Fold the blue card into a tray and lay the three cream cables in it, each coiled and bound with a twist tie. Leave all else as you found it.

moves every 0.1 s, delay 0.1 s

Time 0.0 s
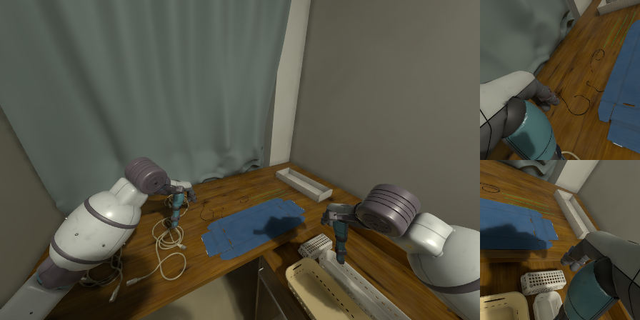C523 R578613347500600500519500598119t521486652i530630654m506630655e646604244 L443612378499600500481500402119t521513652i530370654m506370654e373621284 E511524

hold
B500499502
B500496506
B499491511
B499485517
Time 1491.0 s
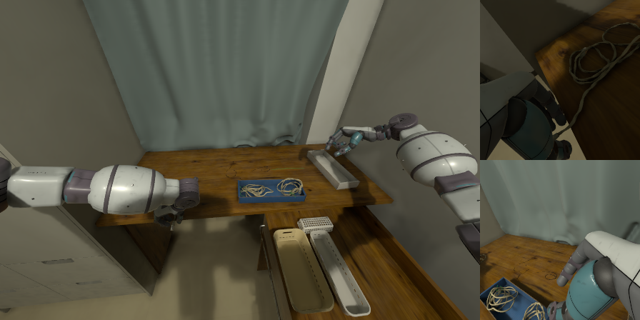C535 R609599410434572478461492592016t521533653i523584655m509554593e639584290 L424662358500600507600500499026t521465653i530419654m506418654e365555306 E500535

L500500500
Lt500499500i500501500m500501500
Lt500496500i500504500m500504500
hold
Lt500496500i500504500m500504500
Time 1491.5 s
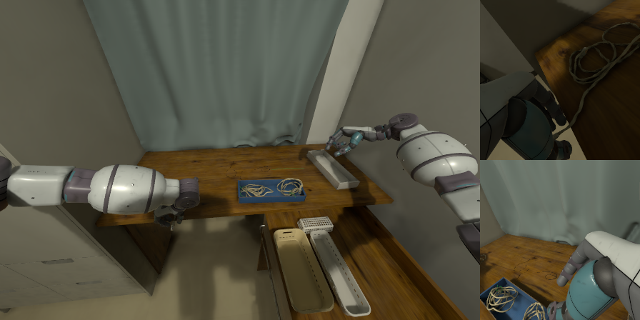C535 R609598410434572478461492592016t521533653i523584655m509554593e639584290 L424662358500600507600500499024t521464653i530420654m506419654e365554306 E500535

Lt500497500i500504500m500504500
Lt500497500i500504500m500504500
Lt500497500i500504500m500504500
Lt500497500i500504500m500504500
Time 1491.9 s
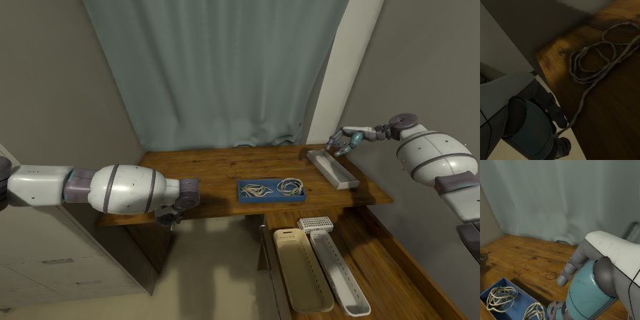C535 R609598410434572478461492592016t521533653i523584655m509554593e639584290 L424662358500600507600500499016t522460653i530425654m506424654e365554306 E500535

Lt500497500i500504500m500504500
Lt500497500i500504500m500504500
Lt500496500i500505500m500504500
Li500505500m500504500
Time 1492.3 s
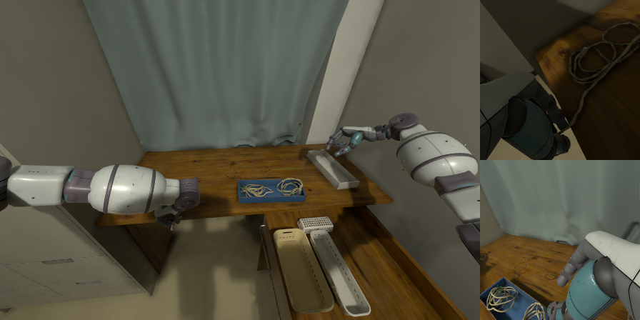C535 R609598410434572478461492592016t521533653i523584655m509554593e639584290 L424662358500600507600500499007t522457653i530429654m506429654e365554306 E500535

Lt500496500i500505500m500504500
Lt500501500i500506500m500499500
Li500506499
Lt500493498i500505498m500503499
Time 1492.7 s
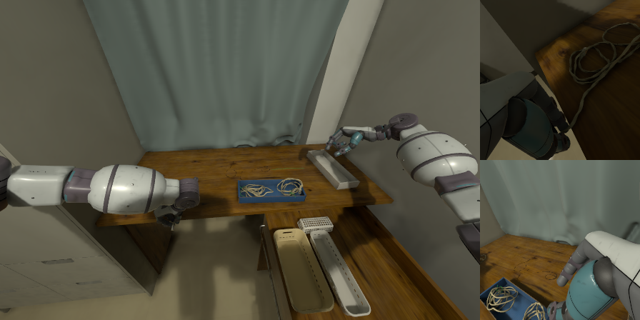C535 R609598410434572478461492592016t521533653i523584655m509554593e639584290 L424662358500600507600500499002t522455654i530433655m506432655e365554306 E500535

Lt501481494i499511494m500508497
Lt503470489i499514492m501511495
Lt503468488i499517491m501511495
Lt502477492i500514494m501508497
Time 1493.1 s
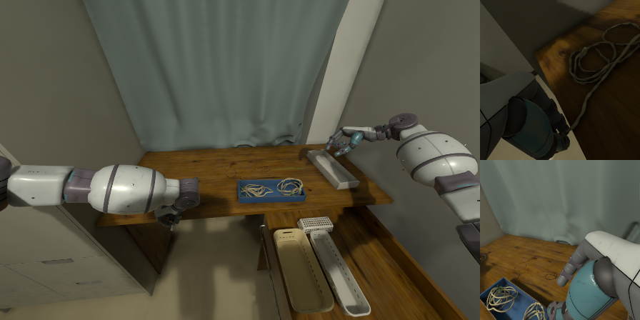C535 R609598410434572478461492592016t521533653i523584655m509554593e639584290 L424662358500600507600500499000t521453653i529437654m505433654e365554306 E500535

Lt502486496i501511496m500506498
Lt502489497i501509497m500505498
Lt501488496
hold
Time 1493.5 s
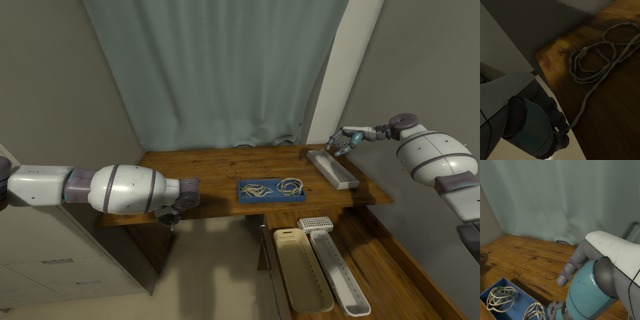C535 R609598410434572478461492592016t521533653i523584655m509554593e639584290 L424662358500600507600500499000t522452653i530435655m505432655e365554306 E500535

Li500510496
hold
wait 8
L499491503
L498481505
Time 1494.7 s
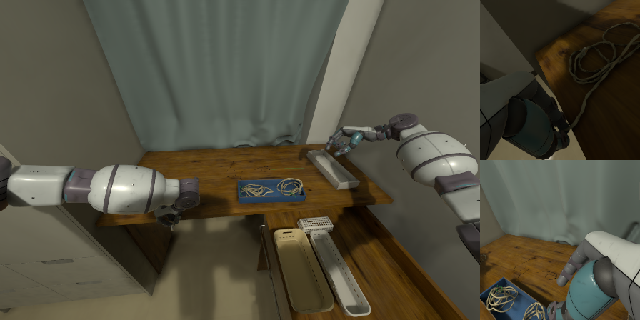C535 R609598410434572478461492592016t521533653i523584655m509554593e639584290 L424662358500600507600500499000t522452653i530435655m505432655e365554306 E500535

L498475507
L498477507t501485495i499511496m501507497e497486498
L498477507t501488496i499510496m501506497
L498478506
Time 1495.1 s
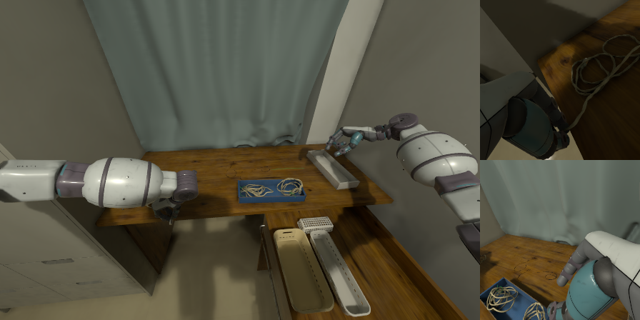C535 R609598410434572478461492592016t521533653i523584655m509554593e639584290 L423653361500600507600500499000t522452653i530435655m505433655e364550305 E500535

L499487503499500500500
L500495502
hold
L500500500
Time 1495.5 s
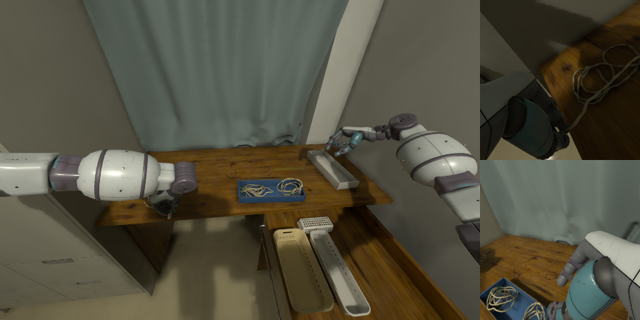C535 R609599410434572478461492592016t521533653i523584655m509554593e639584290 L423647363500600507600500500000t522452653i530435655m506433655e363547304 E500535

hold
Rt500495501i500507501m500500505
Rt499481502i501522502m499503523
Rt500467501i501534501m497528550
Rt500462498i504533498m496566554
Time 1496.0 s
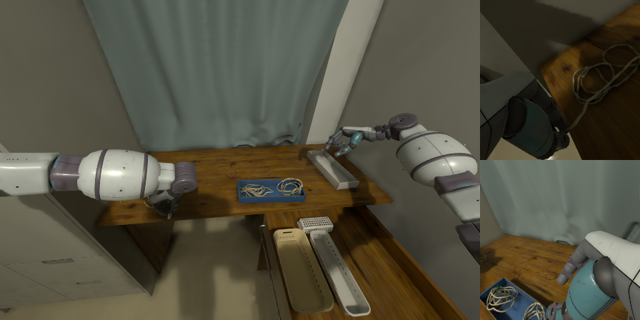C535 R609599410434572478461492592025t521527654i523591656m508554600e639584290 L423647363500600507600500500000t522452653i530435655m506433655e363547304 E500535

Rt501470496i507525496m498564536
Ri506514497m500547512
Rm501522500
Rm501511500
